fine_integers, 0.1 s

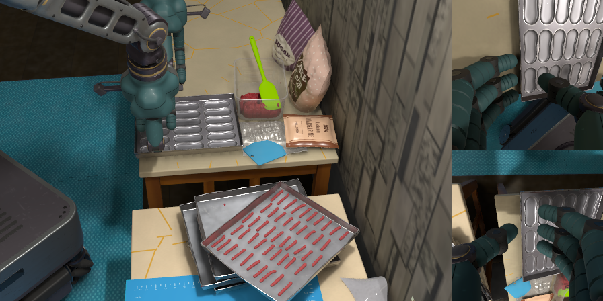R 386 466 83, -18 18 -97, -69 68 25, 35, tips 0 -33 232, 37 30 235, 0 30 235, -37 30 235. L 250 652 84, 19 -19 -96, 68 -68 26, 36, tips 0 34 232, 37 -30 235, 0 -30 235, -37 -30 235. Camera 1232 -290 1007, -48 58 -66, 77 63 -1
38644,46634,8295,11599,-27901,-3544,3499,0,-3308,23165,3685,3020,23463,0,3021,23464,-3685,3021,23464,24986,65183,8371,26721,11053,1483,3554,0,3373,23169,3685,-3012,23455,0,-3012,23455,-3685,-3012,23455

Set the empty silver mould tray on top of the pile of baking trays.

38720,46692,6790,11600,-27901,-3536,2617,0,-2918,23164,3685,2572,23465,0,2572,23465,-3685,2572,23465,24879,65159,6887,26717,11050,1477,2585,0,2886,23169,3685,-2555,23456,0,-2555,23456,-3685,-2555,23455
